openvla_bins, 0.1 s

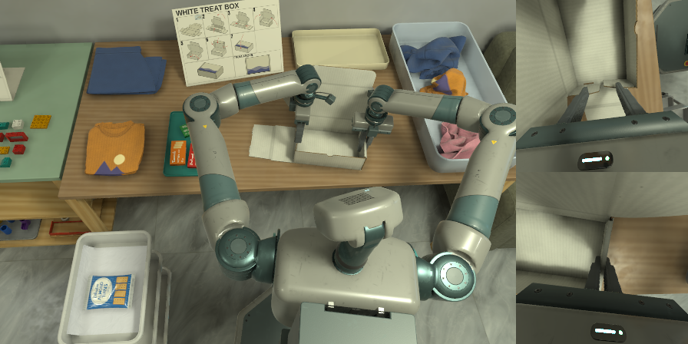R 383 -90 1455, -1 53 85, 99 11 -5, 9. L 148 -147 1430, -1 52 85, -11 85 -52, 66. Base. Camera 1981, 1 -53 -85

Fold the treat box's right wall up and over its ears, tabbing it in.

128 130 130 128 128 128 1 128 128 128 128 128 128 134 128 128 128
